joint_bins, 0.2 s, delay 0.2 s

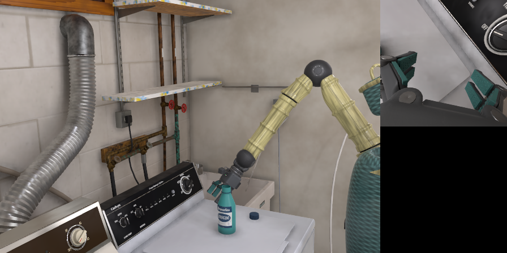R joints 148 7 18 117 -82 6 -132, 752 -20 58, 48 42 -77, 68 -74 2, 112. Torso joints 529. Camera 32 1423 708, 49 -85 -19, -87 -50 -3

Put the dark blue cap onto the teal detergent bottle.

122 140 146 127 135 92 128 255 128
